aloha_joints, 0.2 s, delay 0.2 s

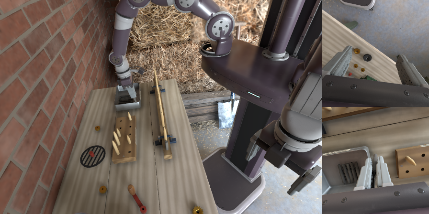R joints 37 50 19 87 -1 31 -8, 376 -429 125, -11 7 -99, 46 89 1, 12. L joints 12 -1 35 120 0 26 -13, 322 245 275, 0 0 -100, 0 100 0, 94. Torso joints 811. Base. Camera 624 290 684, -37 -65 -67, -83 56 -9
[0.217, -0.017, 0.611, 2.086, 0.002, 0.461, -0.219, 1.00, 0.643, 0.867, 0.339, 1.518, -0.022, 0.542, -0.147, 0.13, 0.811, 0.000, 0.000, 0.000]

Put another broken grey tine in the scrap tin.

[0.217, -0.016, 0.611, 2.086, 0.000, 0.461, -0.218, 1.00, 0.748, 1.038, 0.235, 1.288, -0.074, 0.775, -0.211, 0.00, 0.811, 0.000, 0.000, 0.000]
